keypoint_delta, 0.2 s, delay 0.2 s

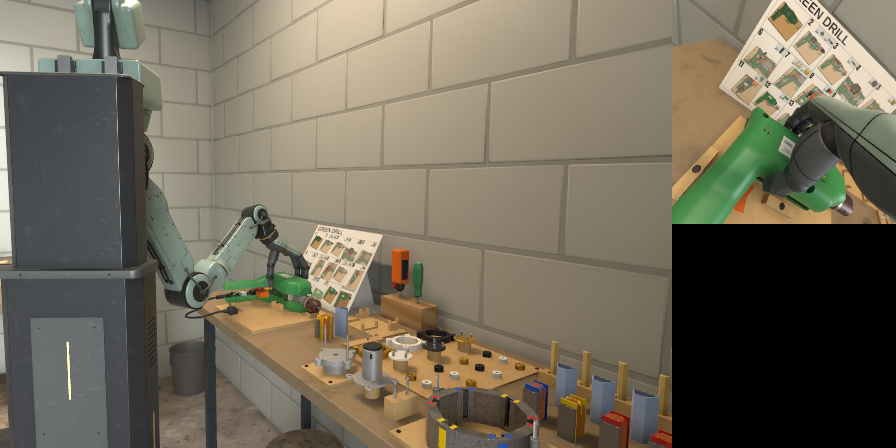R -175 340 1589, -1 100 0, 83 1 56, 83, tips 20 5 149, 27 106 150, 5 107 150, -16 107 145. Base. Camera 431, 0 9 100, 100 -1 0

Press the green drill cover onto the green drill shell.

R500502501513500506489501490t499540495i500477499m501488499r501493500 B500500500
